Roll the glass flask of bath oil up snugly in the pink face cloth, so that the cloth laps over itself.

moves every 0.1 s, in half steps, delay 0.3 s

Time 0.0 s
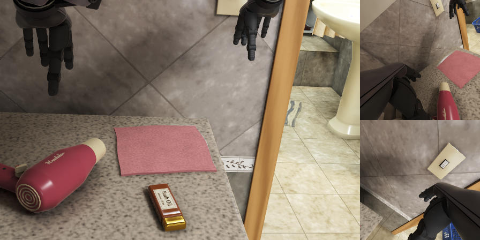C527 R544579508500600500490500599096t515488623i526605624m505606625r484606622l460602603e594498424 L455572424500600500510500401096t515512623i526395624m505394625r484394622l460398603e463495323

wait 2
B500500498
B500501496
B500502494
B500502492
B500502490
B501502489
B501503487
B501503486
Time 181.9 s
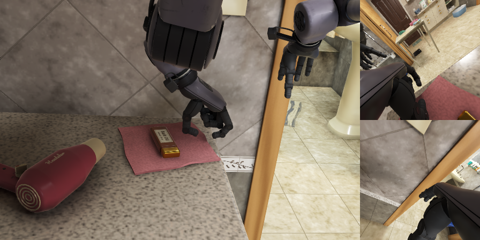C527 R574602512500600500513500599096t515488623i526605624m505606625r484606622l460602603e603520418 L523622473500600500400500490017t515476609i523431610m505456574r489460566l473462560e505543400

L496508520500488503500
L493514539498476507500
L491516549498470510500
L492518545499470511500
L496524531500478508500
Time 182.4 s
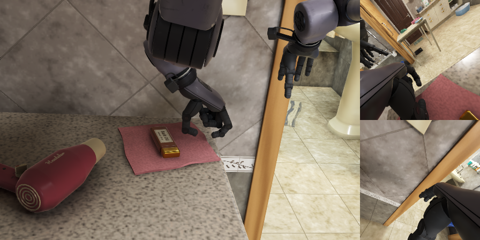C527 R574602512500600500513500599096t515488623i526605624m505606625r484606622l460602603e603520418 L523623476498600499401498485017t515476609i523431610m505456574r489460566l473462560e505543402

L498526515
L497516506
L499506501
hold
hold
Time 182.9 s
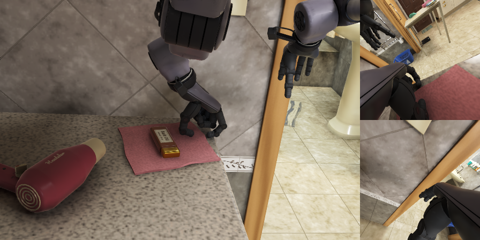C527 R574602512500600500513500599096t515488623i526605624m505606625r484606622l460602603e602521418 L521629484493600497406492468017t516476608i523432610m505456574r489460566l473462560e508540410

Lt500499500i500502500
Lt500495500i500505500
hold
Li500505500
Li500505500
Li500505500
L500504497t500498500i500505500
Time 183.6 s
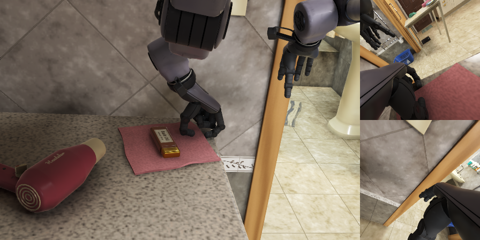C527 R574602512500600500513500599096t515488623i526605624m505606625r484606622l460602603e602520418 L521629484492600498406492468011t516472608i522436609m505456574r489460566l473462560e508539411

Lt499497500i499505500
Lt500496501i500505500
Lt500496501i500505500
Lt500501501i500505500
Li500505499
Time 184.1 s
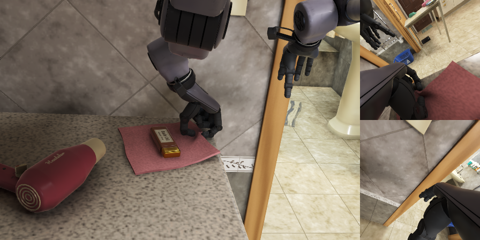C527 R574602512500600500513500599096t515488623i526605624m505606625r484606622l460602603e602520418 L520629484492600498406492468005t516470608i522444610m505456574r489460566l473462560e508539411

L503502497i500505499
Li500505499
L500504497t500497500i500501500
Lt500493499i500502499m500500499r500500499l500500499
Lt501491498i500504497m500500497r500500497l500500497
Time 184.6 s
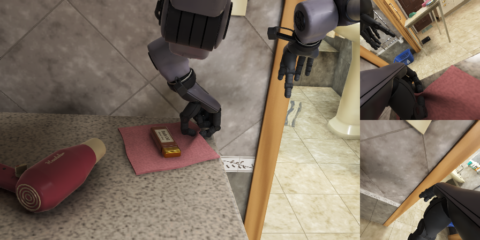C527 R574602512500600500513500599096t515488623i526605624m505606625r484606622l460602603e603520418 L521629484492600498406492468002t516470608i521451609m505456574r489460566l473462560e508539411

Lt500493499
Lm500500497r500500497l500500497
Lm500500497r500500497l500500498
Lm500500497l500500498
Lm500500497r500500497l500500498
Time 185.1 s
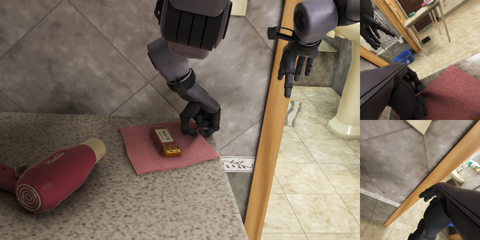C527 R574602512500600500513500599096t515488623i526605624m505606625r484606622l460602603e602520418 L520629484492600498406492468000t516468608i521452609m505456571r489460563l473462557e508539411

L502500493502500493500t500493498m500500497l500500498
L501490486507500480500m500500497r500499497l500499498
L498482477510502469500m500500497l500499498
L495476474512502462500r500499498l500499498
L491472478510502464500i500505497m500499498r500499498
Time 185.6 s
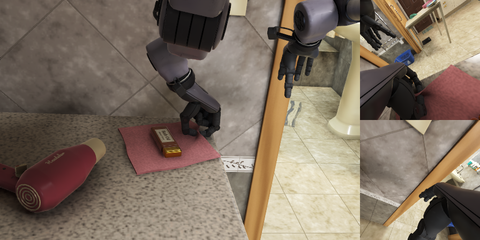C527 R574602512500600500513500599096t515488623i526605624m505606625r484606622l460602603e602520418 L521628484495600499406495468000t515467608i521451609m505456566r489460559l473462554e508540410

L482466484508500471500t501494498r500499499l500499499
L481468488507500480500r500498499
L486480491l500499499
hold
hold
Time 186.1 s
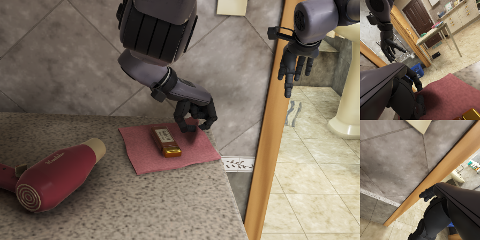C527 R574602512500600500513500599096t515488623i526605624m505606625r484606622l460602603e603520418 L519620479523597508408524469000t515466608i521451609m505455563r488458556l472460551e493541400

hold
hold
hold
L483494494502500496500t501493497i499506496
L464488487503500492500
L448488482503500489500t501493498
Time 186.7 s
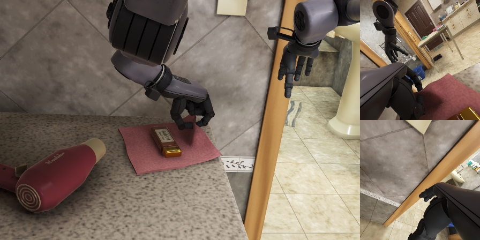C527 R574602512500600500513500599096t515488623i526605624m505606625r484606622l460602603e602520418 L518620478524597508408526469000t515466608i521451609m505455563r488457556l472460551e492541400

L453494484503500489500
L453502484503500489500
L453508484502500487500
L451514485503500489500
L457518485503500489500
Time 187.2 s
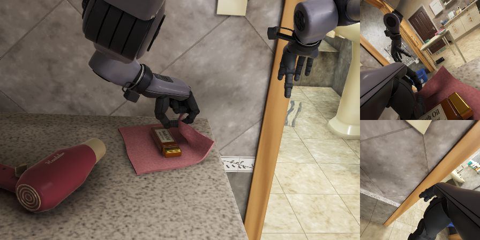C527 R574602512500600500513500599096t515488623i526605624m505606625r484606622l460602603e602520418 L509618475532594511411533470000t515465608i521451609m505455563r488457556l472460551e484539398

L465520489
L472520490
L482512495
L492506497
hold
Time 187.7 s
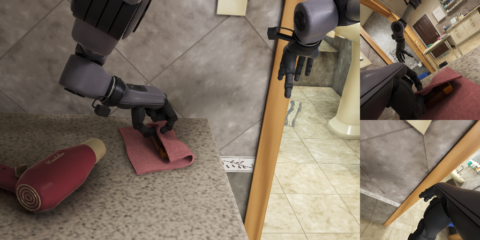C527 R574602512500600500513500599096t515488623i526605624m505606625r484606622l460602603e602521418 L499621471539591513414542471000t515465608i521451609m505455563r488457556l472460551e479535404

hold
hold
hold
L497504497498500507500
L494504497495500513500t501498498i500500498m500500502r500501502l500501502
L493502495495500515500t501505501i501489501m500501507r500501505l500501504
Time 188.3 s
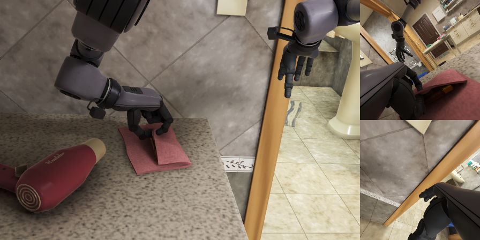C527 R574602512500600500513500599096t515488623i526605624m505606625r484606622l460602603e602520418 L497622471539591513414541471000t515465608i521451609m505455563r488457556l472460551e479533408

L493502495495500515500t501510501i502482501m500500508r500503507l500501506
L492502497495500515500t501511501i502482501m500500506r500501506l500500506
L492500497495500515500t500507500m500500505r500501505l500501504
L490500498495500515500t500502499i500497500r500501504l500501503
L490498495497500514500
